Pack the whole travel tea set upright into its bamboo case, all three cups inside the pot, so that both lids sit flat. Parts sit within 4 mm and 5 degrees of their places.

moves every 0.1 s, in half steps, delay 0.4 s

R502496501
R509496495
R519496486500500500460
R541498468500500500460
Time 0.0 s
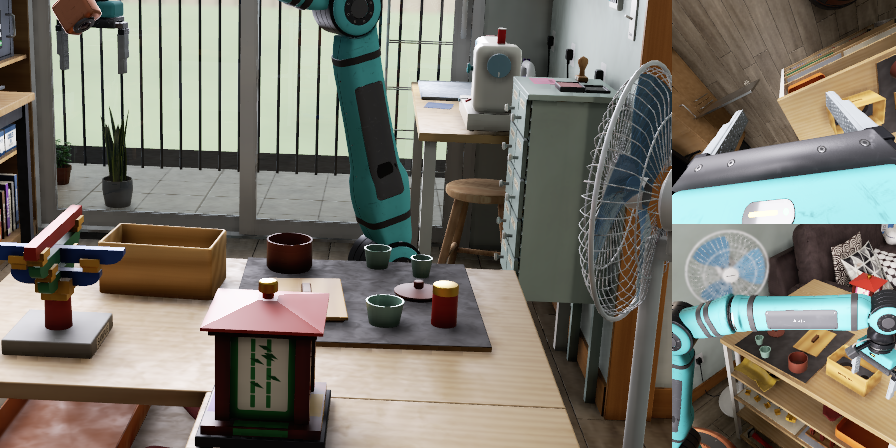C516 R389575772500600500596500473110

R566498446500498500460
R587498427500498500460
R603496415500498500460
R607496408498498501460
R610496405498498501478
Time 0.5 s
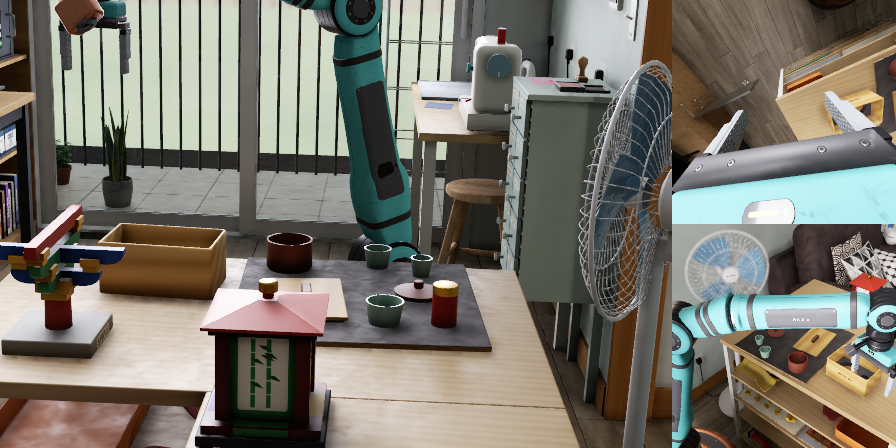C516 R391575770500600500596500473096

R611498405498496501500
R611498406
R612498406
R612498405500498498500
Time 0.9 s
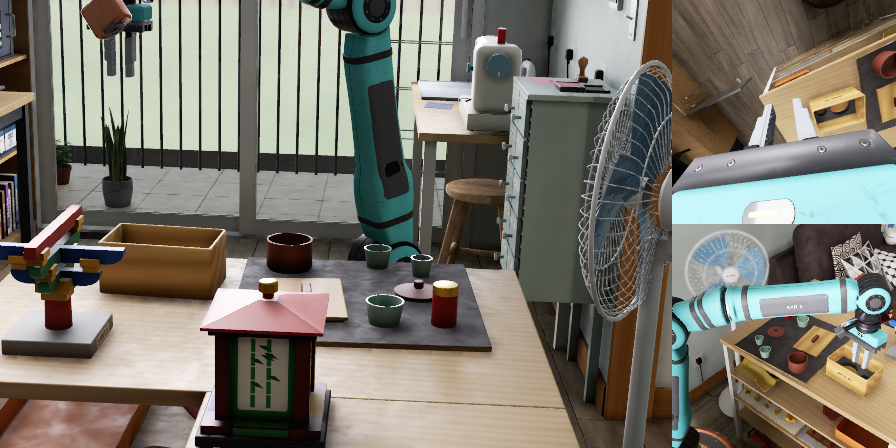C516 R404575759500600500597500474025

R610500404500498498500
R610500404
R610502404498498500500
R611504406498498500500
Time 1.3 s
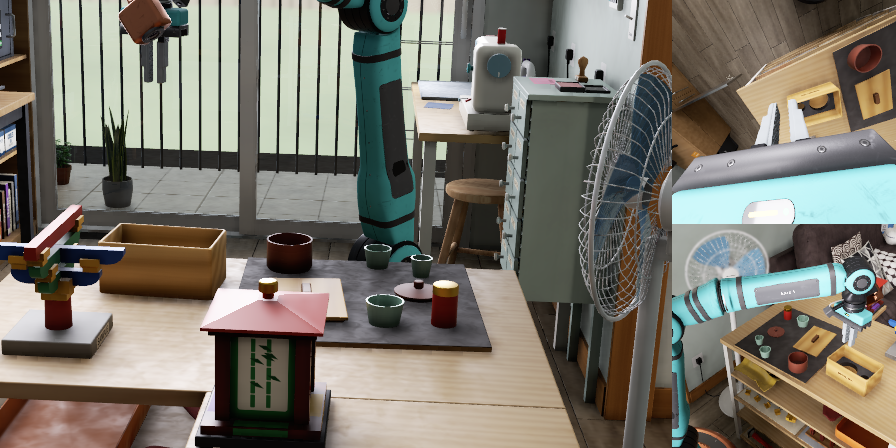C516 R425575741499600500597501476014

R609506407
R607510406500496498500
R604512408
R602514410
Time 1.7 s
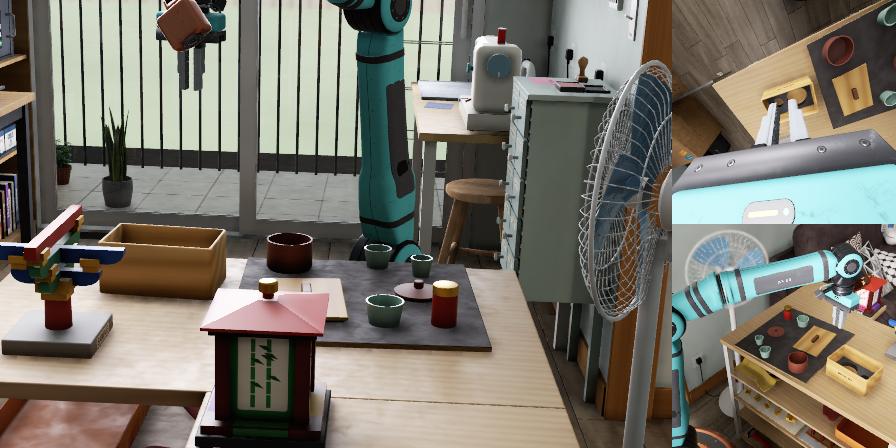C516 R440575726500600500597500476014

R597516414
R595518419498498500500
R593522420
R591524423
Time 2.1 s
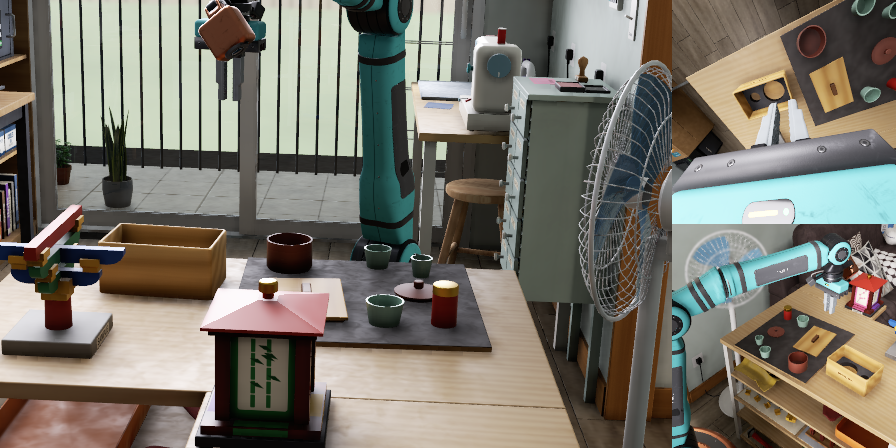C516 R461577708500600500598501478014

R592528421500498498500
R590532422
R586534425500498498500
R580534432
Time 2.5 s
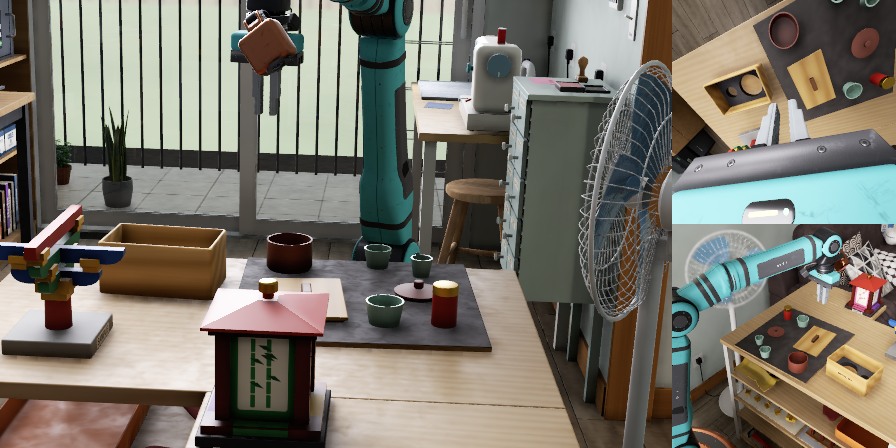C516 R477581694499600500598501479014

R573538440498498500500
R568540443
R563542447
R558544450500498498500
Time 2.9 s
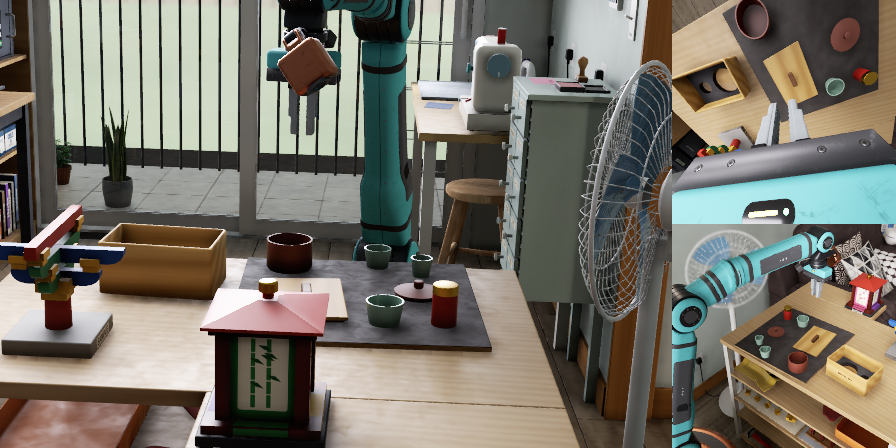C516 R492586681500600500598500480014

R552544455
R549548458
R546550461
R544552463500498500500
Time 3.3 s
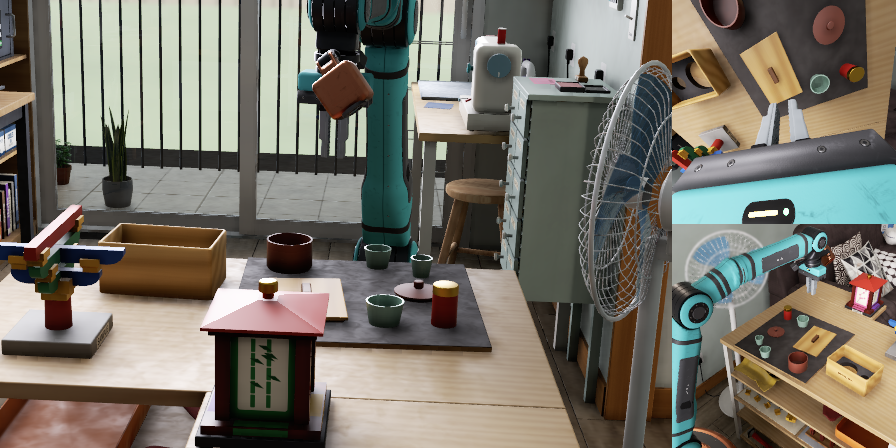C516 R502592671499600500598501481014

R540556466
R537560469
R534562473
R528564477
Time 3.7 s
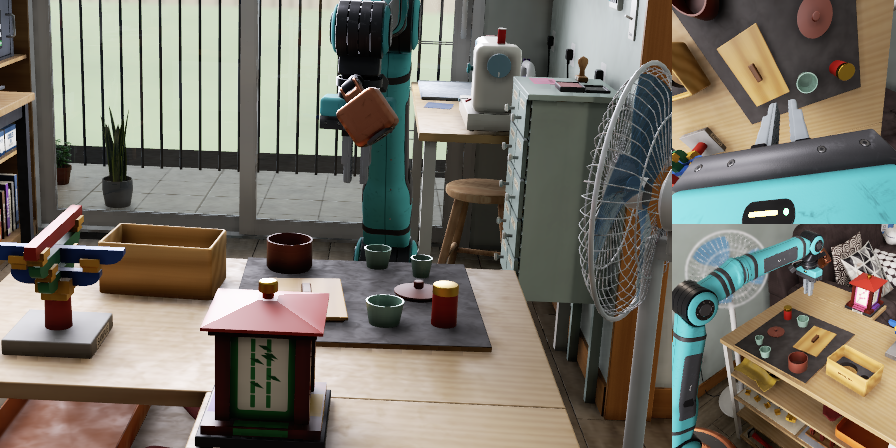C516 R512601663500600500598500482014

R525568479
R521570482
R518572487
R512574490
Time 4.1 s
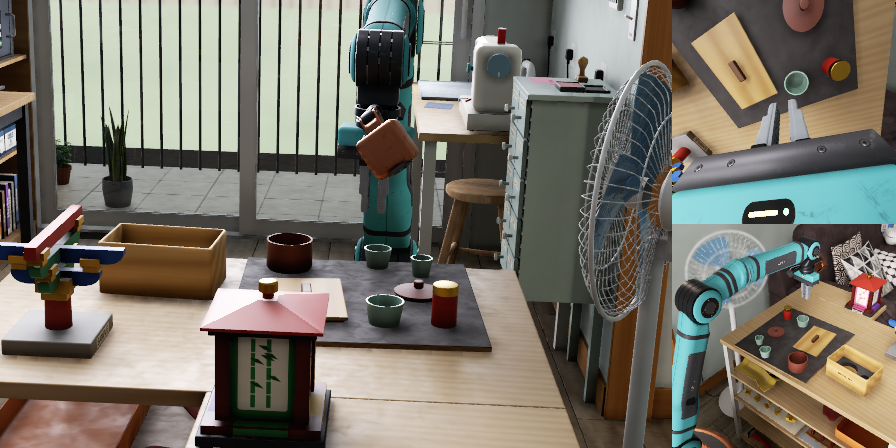C516 R518610657500600500598500483014

R509568494
R506562497
R502546500
R500530502
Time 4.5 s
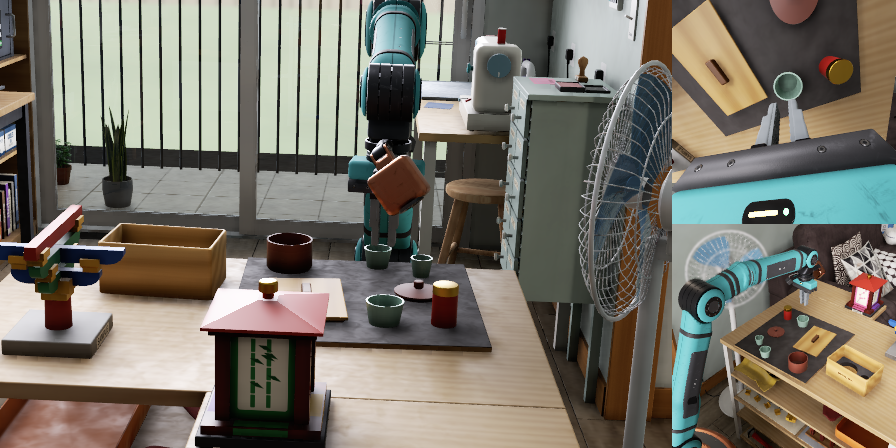C516 R523624653500600500598500483014

R500514502
R500504502
hold
hold
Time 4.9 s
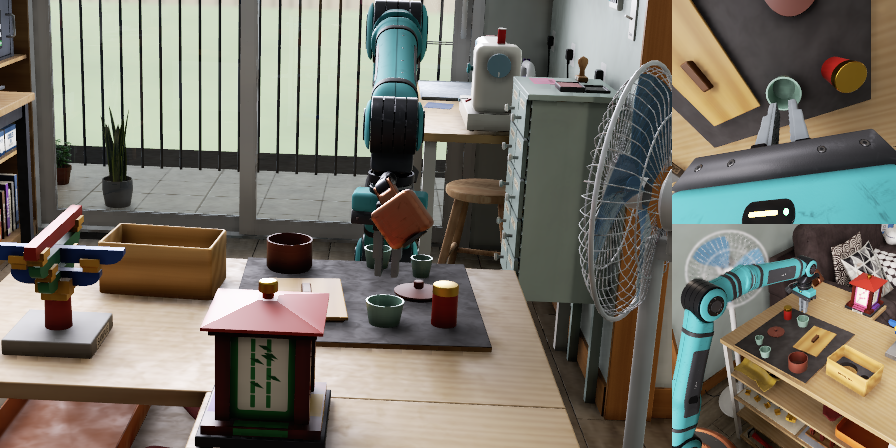C516 R524635652500600501598500483014

R498498502
hold
hold
R499496504
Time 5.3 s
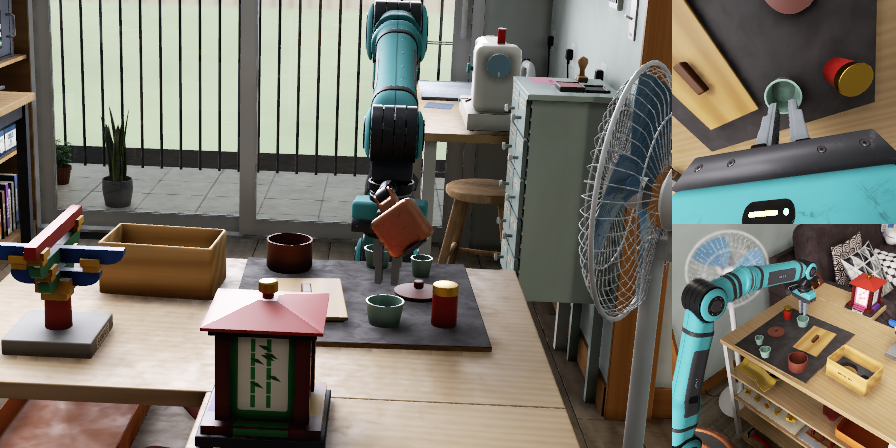C516 R524637652500600500598500483014

hold
hold
R498496502
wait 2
R498506502
R498518502
R498536502
R500546502
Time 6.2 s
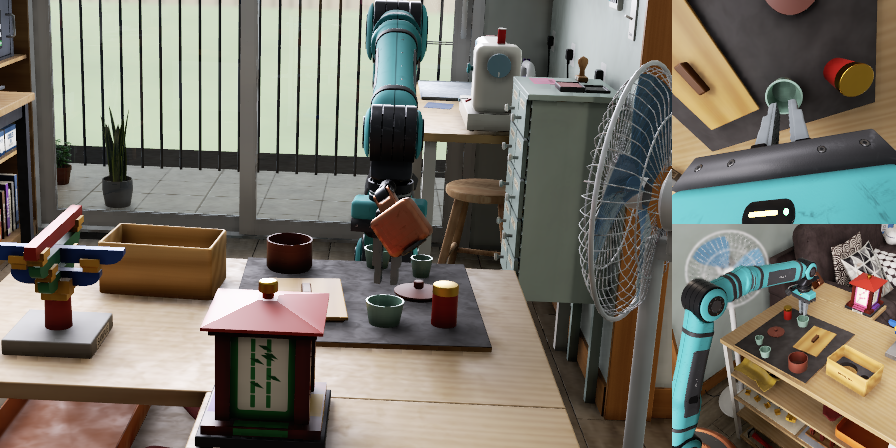C516 R524637652500600500598500483014

R500546502
R500538502
R498526502
R498514502
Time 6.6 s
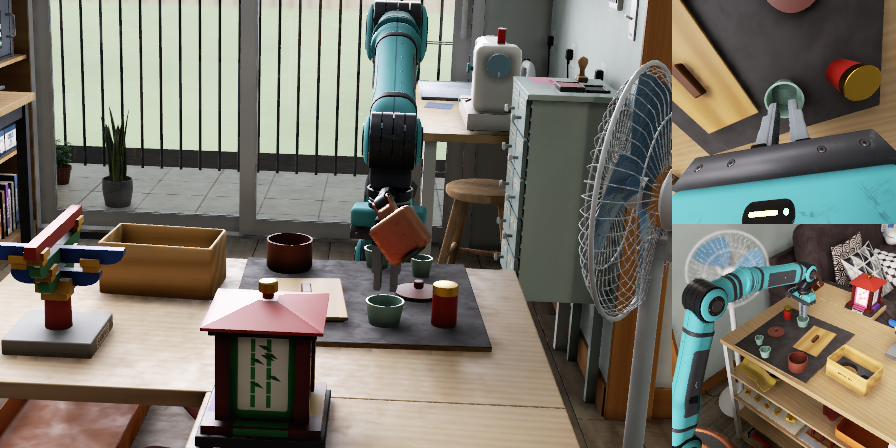C516 R524641652500600500598500483014

R498506502
R500500502498500500515
hold
hold
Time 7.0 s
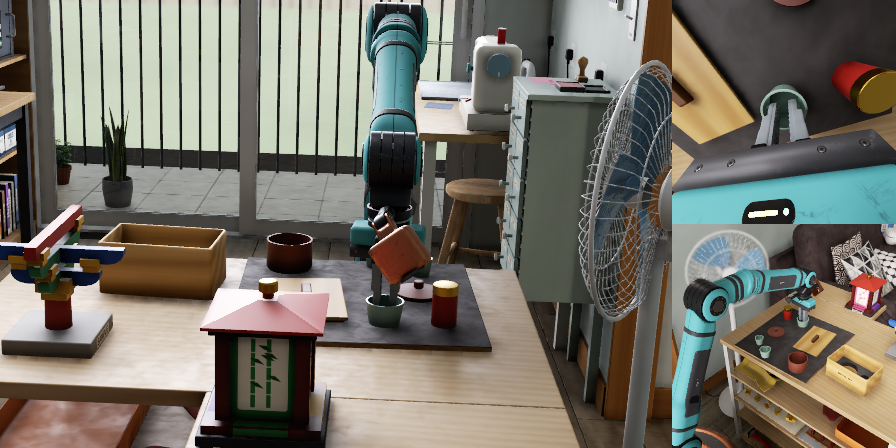C516 R524647652500600500598500483014

hold
hold
hold
R498486502
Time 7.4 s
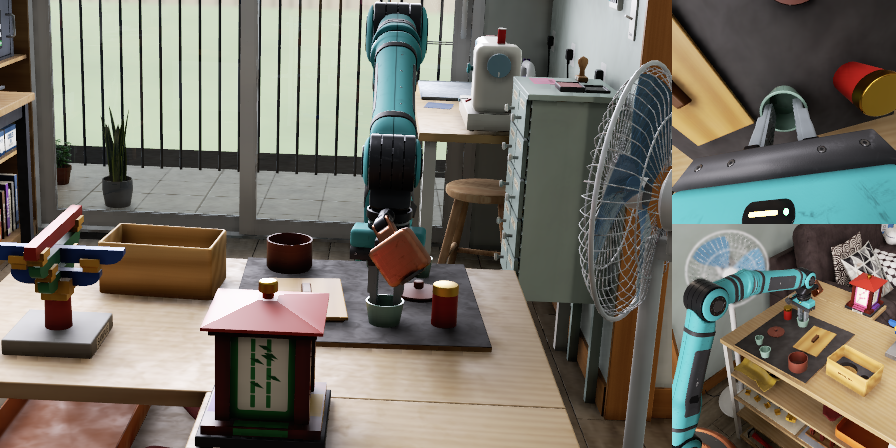C516 R524648652500600500598500483025

R498472502
R495452509
R491440516
R483436529500498500500
R476440539
R470448552
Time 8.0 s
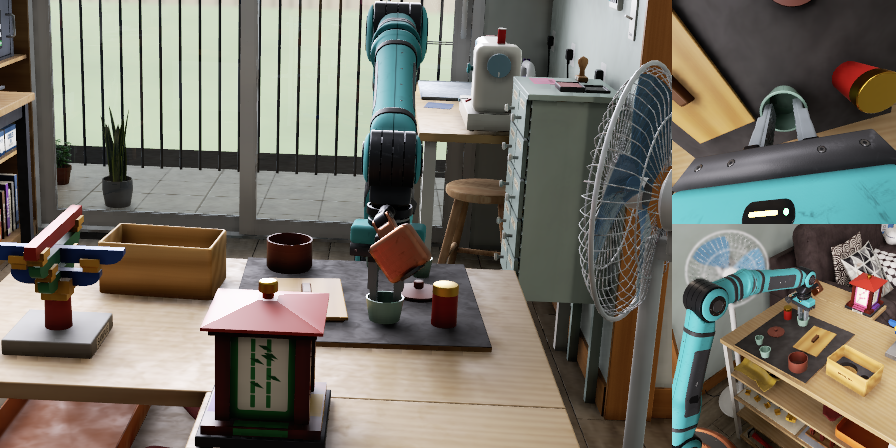C516 R524646652500600500598500483025

R465456560
R459460572
R453464583
R446470592500498500500
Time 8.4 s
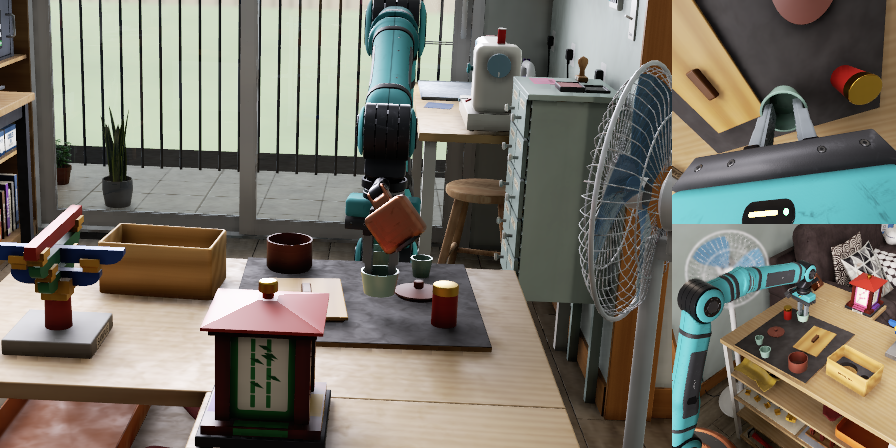C516 R521636657500600500599500484025

R442474601
R438480607
R435484615
R431488620500498500500
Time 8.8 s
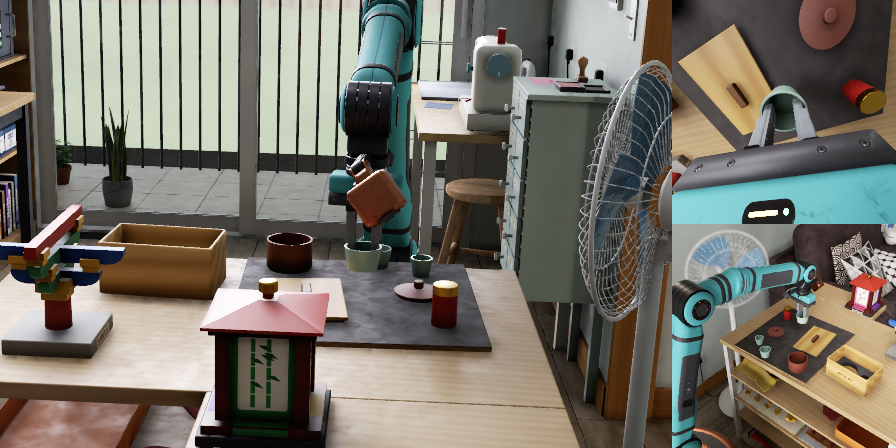C516 R514630669500600499599500484025

R432492622
R431496620
R432502619502498502500
R437508608
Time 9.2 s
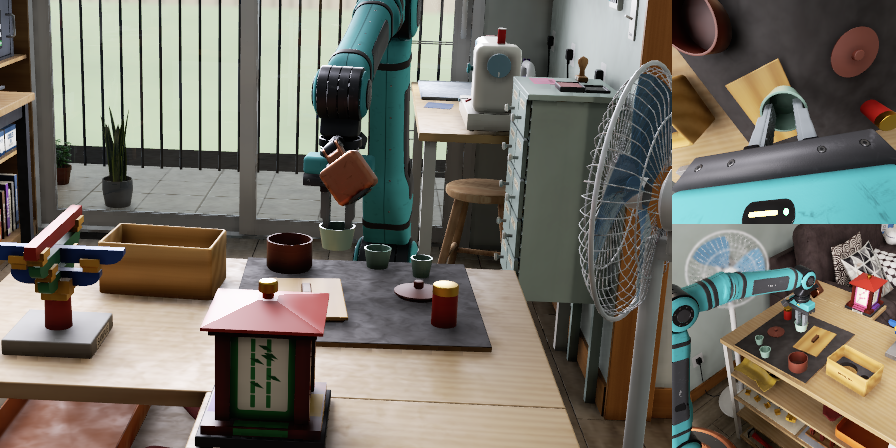C516 R504627687500600499599500485025

R445516595
R459522570
R473524550
R486520528500500500500
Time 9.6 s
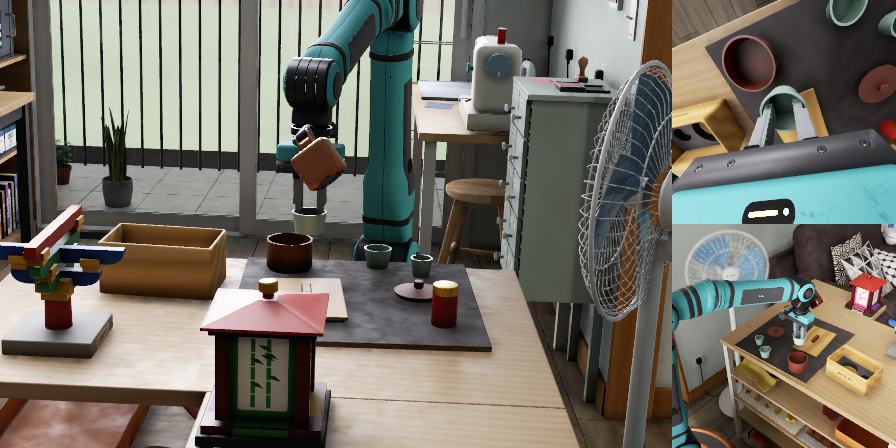C516 R492627707500600499599500486025

R494514515
hold
R500502502
hold
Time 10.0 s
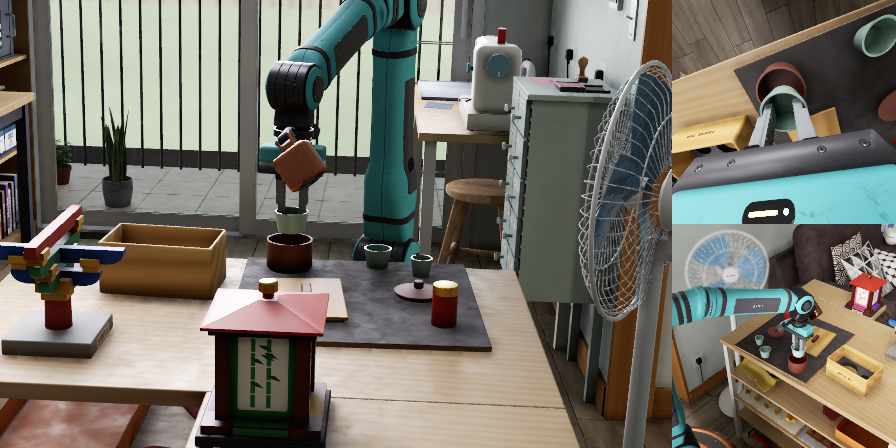C516 R485631718500600500599500486025

hold
hold
hold
R504496501
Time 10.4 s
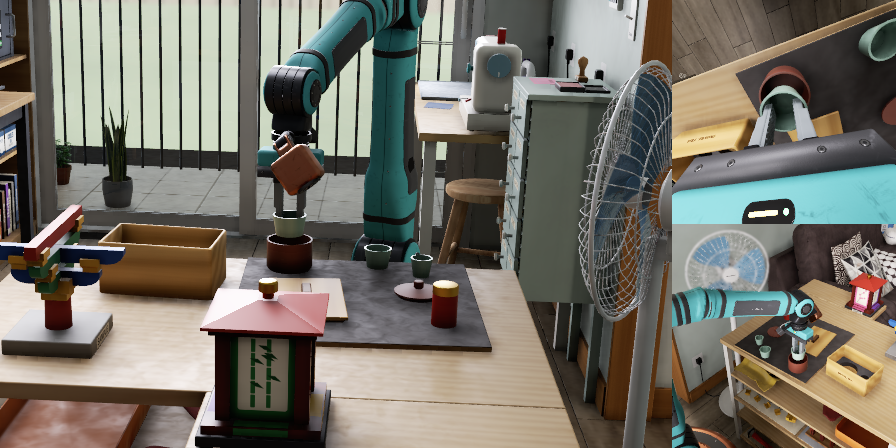C516 R485633719500600500599500486025

hold
hold
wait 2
R500510502
R500524502
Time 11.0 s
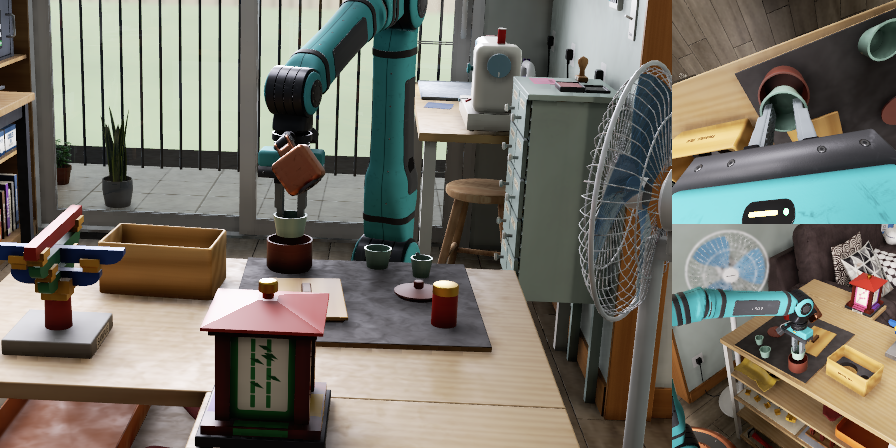C516 R485633719500600500599500486025

R500546502
R500560500
R500560500
R502552502
R502534502
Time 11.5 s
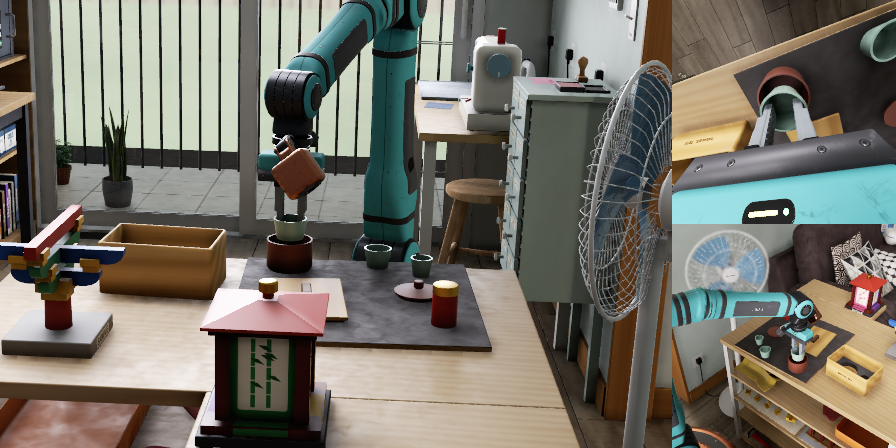C516 R485634719500600500599500486025

R502520502
R500508502
hold
hold
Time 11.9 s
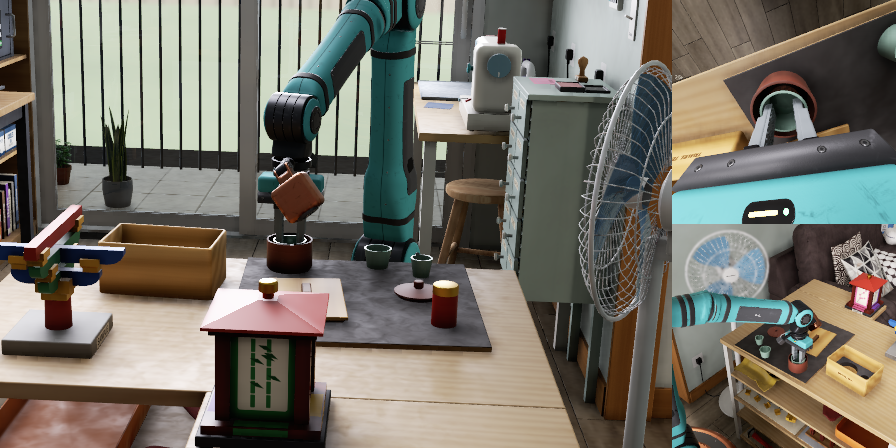C516 R485645719500600500599500486025

R500498502500498500497
hold
hold
hold
hold
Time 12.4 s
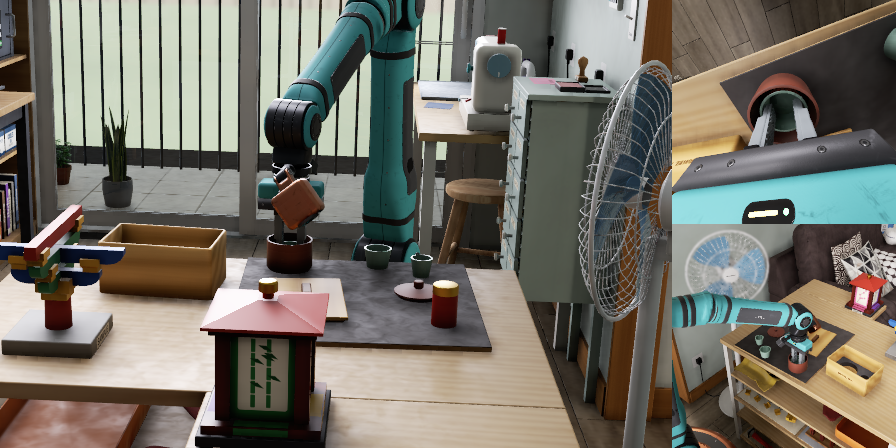C516 R485647719500600500599500486025

hold
R500486500
R500472502
R502450502
R506434503500500500485
R521434503
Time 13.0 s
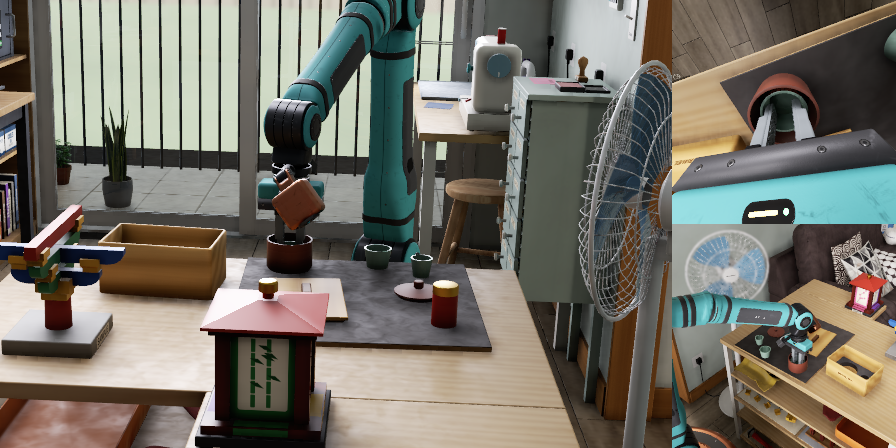C516 R485647719500600500599500487022

R539442505
R564458510
R586468513500498500500
R607480516
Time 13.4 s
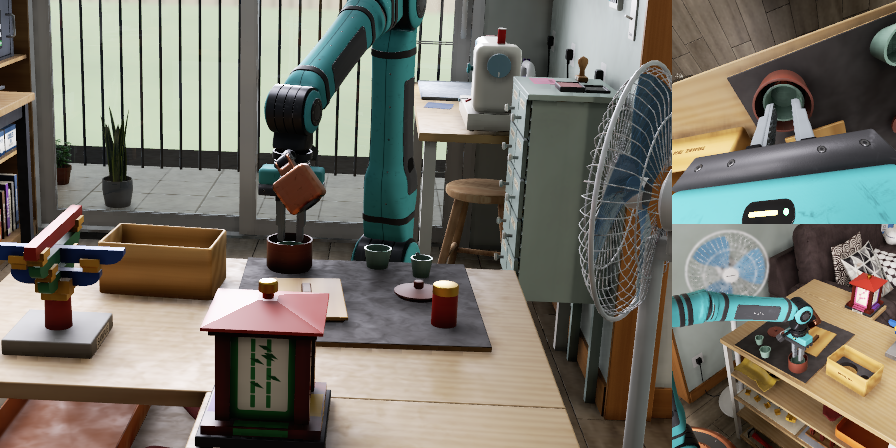C516 R485639719500600500599500487011

R619490517500496500500
R619500517
R611510517
R594520515500498498500
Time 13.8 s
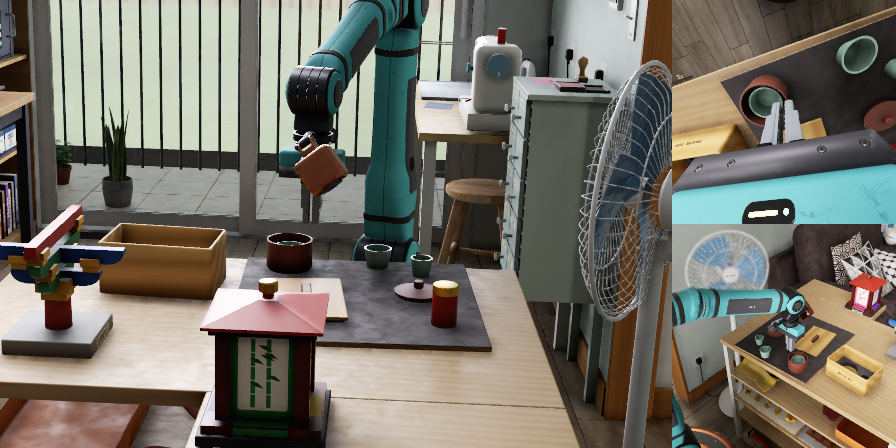C516 R496632720500600500599500487005

R576528512
R553532508
R533532505
R516526502
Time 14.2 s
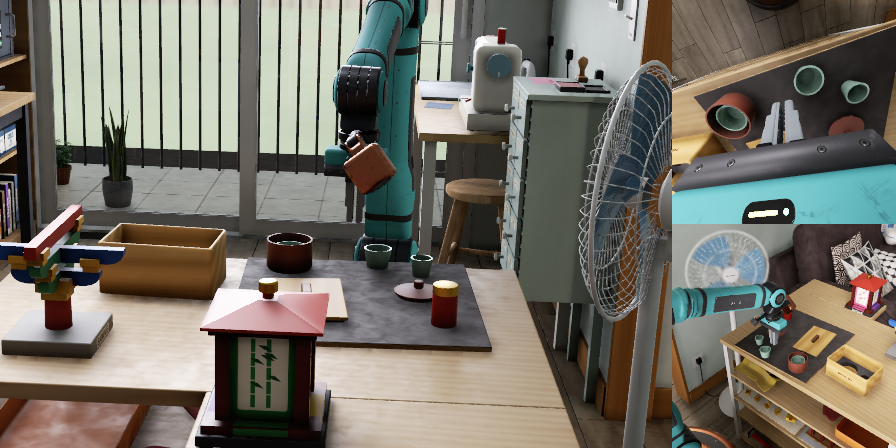C516 R516632723499600500599501489005

R506516501
R502508504
hold
R500500502
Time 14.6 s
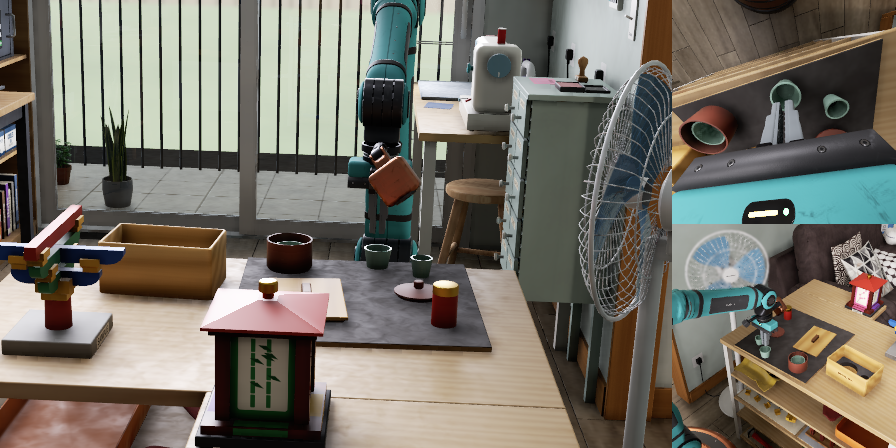C516 R524638724500600500599500490005

hold
hold
hold
R500510502
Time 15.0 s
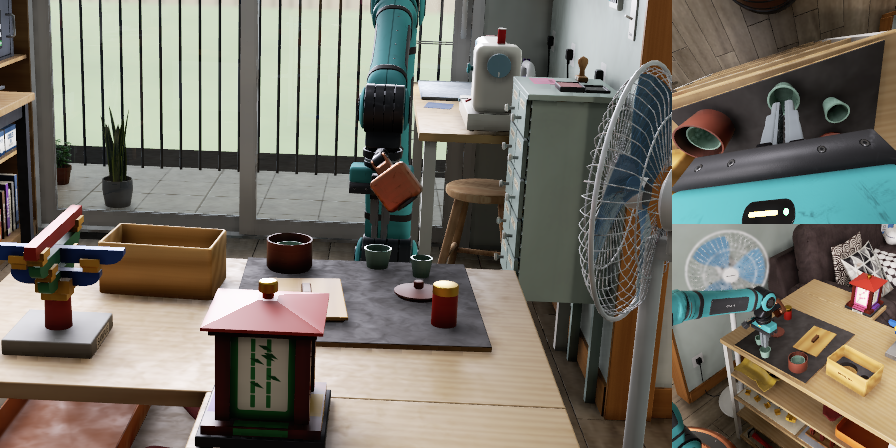C516 R525640724500600500599500490005

R500524502
R500538502
R500542502
R500536502
R500524502
hold
